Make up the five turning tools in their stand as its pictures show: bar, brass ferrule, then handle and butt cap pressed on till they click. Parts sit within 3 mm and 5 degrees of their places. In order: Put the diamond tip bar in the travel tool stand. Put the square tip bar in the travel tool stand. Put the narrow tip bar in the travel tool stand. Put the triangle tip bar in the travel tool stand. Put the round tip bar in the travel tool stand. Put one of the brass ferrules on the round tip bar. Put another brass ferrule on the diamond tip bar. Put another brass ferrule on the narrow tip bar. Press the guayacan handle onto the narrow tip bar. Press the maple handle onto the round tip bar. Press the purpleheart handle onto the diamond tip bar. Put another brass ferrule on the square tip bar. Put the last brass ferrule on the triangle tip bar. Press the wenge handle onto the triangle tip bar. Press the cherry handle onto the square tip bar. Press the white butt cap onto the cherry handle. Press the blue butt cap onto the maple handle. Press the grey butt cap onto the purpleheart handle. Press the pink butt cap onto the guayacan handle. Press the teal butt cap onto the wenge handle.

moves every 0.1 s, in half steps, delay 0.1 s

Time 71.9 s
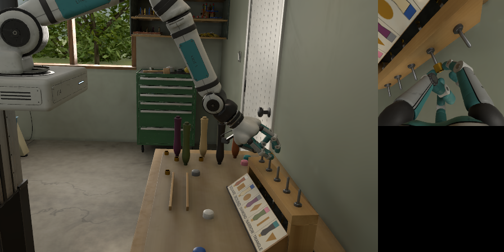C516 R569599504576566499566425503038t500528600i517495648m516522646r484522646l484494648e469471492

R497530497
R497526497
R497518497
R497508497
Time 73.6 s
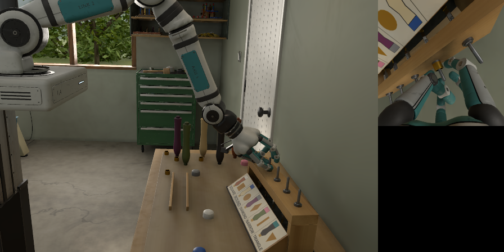C516 R569605504576566499566424503038t500528600i523493648m516522646r484522646l478492647e471476492

Rt500500499i501500499
Rt500500499i500500499
hold
hold
R497486497
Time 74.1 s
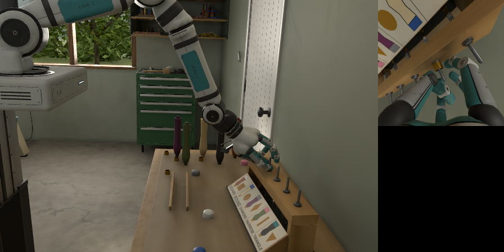C516 R569605504576566499566424503038t500528600i523493646m516522646r484522646l477492647e471476492

R496474498t500500502
R487462504t500500501
R474462513500498500500t500500499
R451484529501496501500t500500499
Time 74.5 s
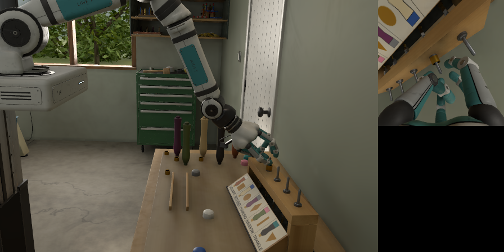C516 R567599505576565499565424503038t500528601i523493646m516522646r484522646l477492647e468470493

R427510545501496501500
R409526557501494501500
R397534563500494503500
R391538565500494503500t500500501
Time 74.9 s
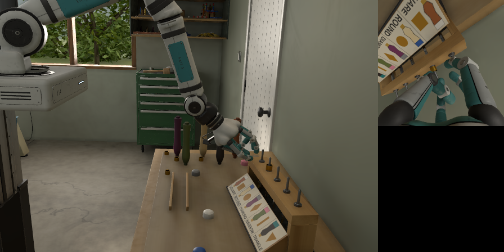C516 R549603517574567503567426505038t500528600i523493646m516522646r484522646l477492647e464468501

R391538568501494501500
R391536568501494501500t500500499
R391536565501494501500t500500499
R391536565501494501500
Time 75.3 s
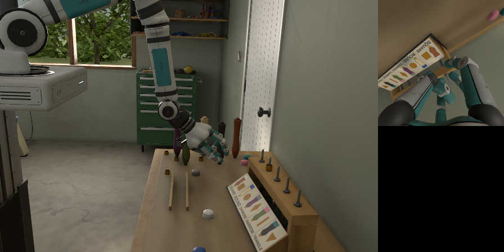C516 R525612532574568506567426508038t500528600i523493646m516522646r484522646l477492647e459470515

R393538567501492501500
R393536567501492501500
R393536567501494504500t500500501
R393536567501494504500
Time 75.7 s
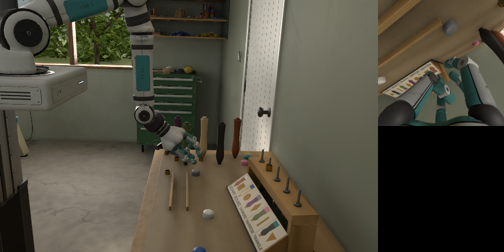C516 R502620547572569510568427511038t500528600i523493646m516522646r484522646l477492647e449476532

R397534563501492501500t500500499
R416528551501494501500t500500499
R436524537501496501500
R462522521
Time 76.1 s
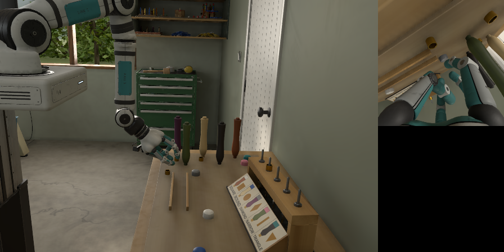C516 R484627558571569513568428513038t500528600i523493646m516522646r484522646l477492647e437482544

R483520508t500500501
R496512501t500500502
Rt500500501
Rt500500499
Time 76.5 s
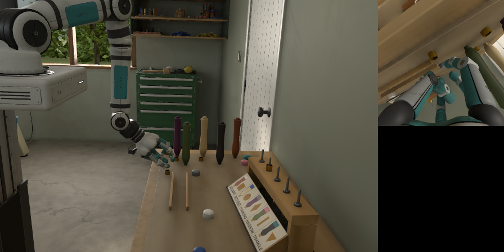C516 R482630560571569514568428513038t500528601i523493646m516522646r484522646l477492647e435485546

hold
hold
R501506499
R503516497
R501526499t500500502
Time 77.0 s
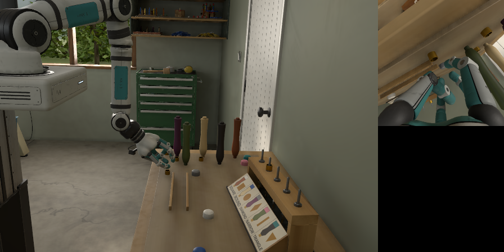C516 R483632560571569514568428513038t500528600i523493646m516522646r484522646l477492647e436487547

R499530499t500500501
R499526499
R497520497t500500499
R497512497
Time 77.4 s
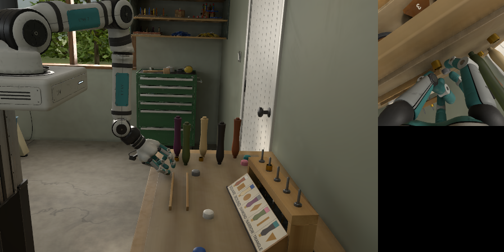C516 R483638560571569514568428513038t500528601i523493646m516522646r484522646l477492647e436492548

R497506497
hold
Rt500500501
hold
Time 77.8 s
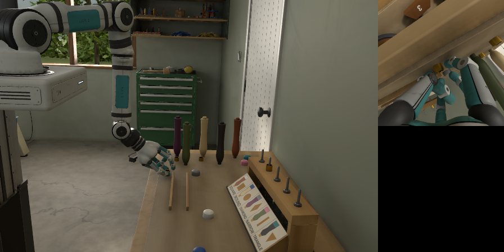C516 R483639560571569514568428513038t500528600i523493646m516522646r484522646l477492647e436493548

Rt500500499
Rt500500499i497501500l503501500
hold
Ri497501500l503501500
Ri497501500l503501500
Rt500500502i497501500l503501500
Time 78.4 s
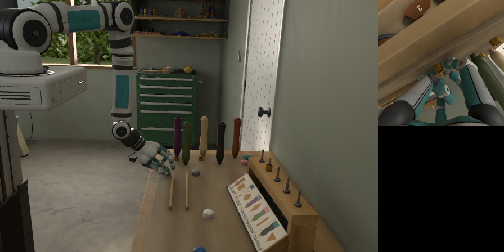C516 R483639560571569514568428513038t500528600i521494647m516522646r484522646l479493647e436493548

Rt500500501i497501500l503501500
Rt500500499i497501500l503501500
Rt500500499i497501500l503501500
Ri497501500l504501500
Ri497501500
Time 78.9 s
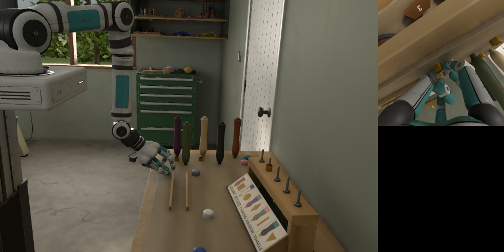C516 R483639560571569514568428513038t500528600i517495647m516522646r484522646l483495648e436493548

Ri496500500
Rt500500502l505501499
Rt500500501i495499499l506501498
Rt500500499i493499498l508501496
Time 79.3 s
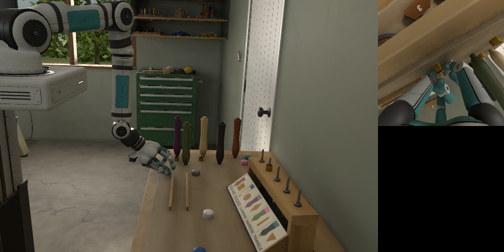C516 R483639560571569514568428513038t500528602i517495648m516522646r484522646l484495649e436493548

R499490499i491499496
R500480497
R507464490
R518448481500502500500
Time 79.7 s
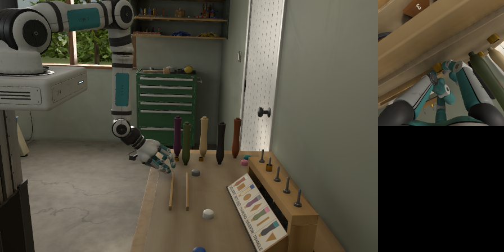C516 R483635559571569514568428513038t500528600i516494648m516522646r484522646l484495648e437489547

R535430467500504500500
R553420454500506500500
R566416442500508500500
R575416434499510499500
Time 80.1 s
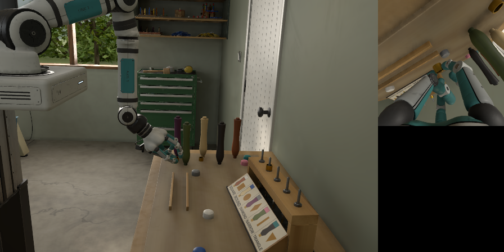C516 R494619550571570511569428510038t500528600i516494648m516522646r484522646l484495648e443474536

R579414432499510499500
R578416434500510500500
R576416432500510500500
R575418431500510500500
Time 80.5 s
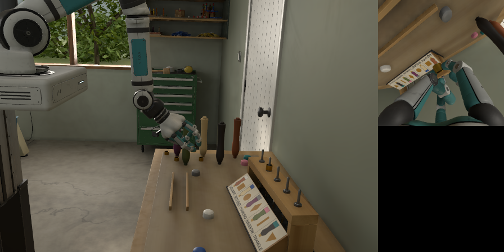C516 R511601536571570506570428506038t500528600i516494648m516522646r484522646l484495648e448458518

R578426431500510497500
R579440432500510497500
R578458434500508500500
R576474432500508500500
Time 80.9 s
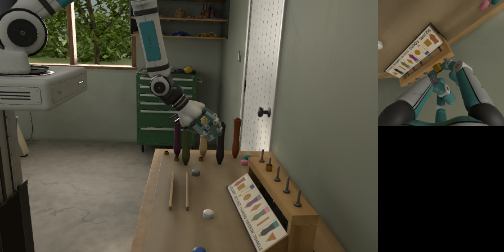C516 R528589522572570501570428501038t500528600i516494648m516522646r484522646l484495648e450450504

R578486431499510499500
R576496432500510500500
R576498432500510500500
R575498431499510499500
